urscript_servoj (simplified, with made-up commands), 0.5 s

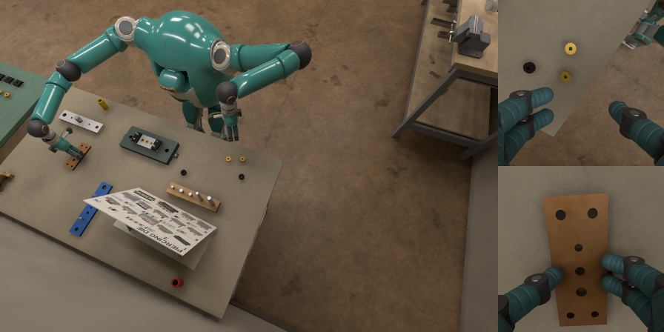R joints 75 55 -55 59 80 -89 -71, 590 -363 875, 0 1 -100, 3 100 1, 37, tips 0 -26 145, 12 28 146, -12 28 146. L joints 68 116 -41 131 -63 88 -110, 292 367 1070, 0 0 -100, -87 -50 0, 52, tips 0 35 146, 12 -34 146, -12 -34 147. Torso joints 469. Base. Camera 778 660 1983, -36 -17 -92, -37 93 -2
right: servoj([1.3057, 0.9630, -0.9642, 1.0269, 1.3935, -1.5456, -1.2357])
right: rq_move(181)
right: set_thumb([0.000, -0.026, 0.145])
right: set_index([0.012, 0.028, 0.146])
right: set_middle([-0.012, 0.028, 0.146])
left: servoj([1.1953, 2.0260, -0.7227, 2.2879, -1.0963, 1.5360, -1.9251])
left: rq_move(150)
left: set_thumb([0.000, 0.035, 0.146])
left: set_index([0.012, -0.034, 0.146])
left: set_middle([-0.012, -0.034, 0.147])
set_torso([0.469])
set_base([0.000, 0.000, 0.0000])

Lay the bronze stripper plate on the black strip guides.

right: servoj([1.3519, 0.9994, -0.9809, 1.0720, 1.4304, -1.5875, -1.1881])
right: rq_move(210)
right: set_thumb([0.000, 0.000, 0.134])
right: set_index([0.012, 0.007, 0.139])
right: set_middle([-0.012, 0.007, 0.139])
left: servoj([1.1947, 2.0290, -0.7244, 2.2887, -1.0957, 1.5336, -1.9275])
set_base([0.000, 0.000, -0.0001])
